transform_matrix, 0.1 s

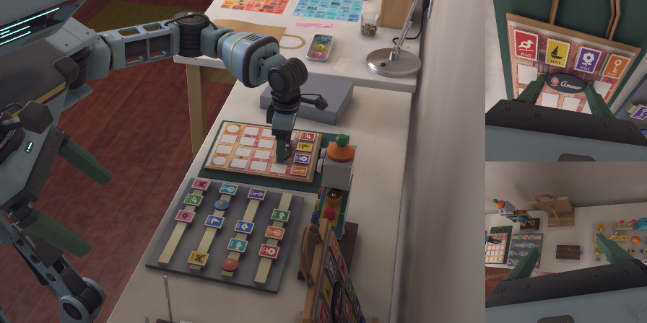R 609 -209 452, 54 36 -76, 50 -87 -5, 110. L 493 518 30, -1 0 -100, 32 -95 -1, 77. Base. Camera 1055 -569 951, -42 66 -62, 85 53 -1
right matrix: 0.675 0.498 0.544 0.609 0.349 -0.865 0.359 -0.209 0.650 -0.053 -0.758 0.452; gripper: 0.110
left matrix: 0.947 0.321 -0.014 0.493 0.321 -0.947 0.004 0.518 -0.011 -0.009 -1.000 0.030; gripper: 0.077
base: 0.000 0.000 0.000

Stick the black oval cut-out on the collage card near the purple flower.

right matrix: 0.675 0.498 0.544 0.610 0.349 -0.865 0.359 -0.209 0.650 -0.052 -0.758 0.452
left matrix: 0.947 0.320 -0.014 0.493 0.320 -0.947 0.003 0.518 -0.012 -0.008 -1.000 0.030; gripper: 0.092
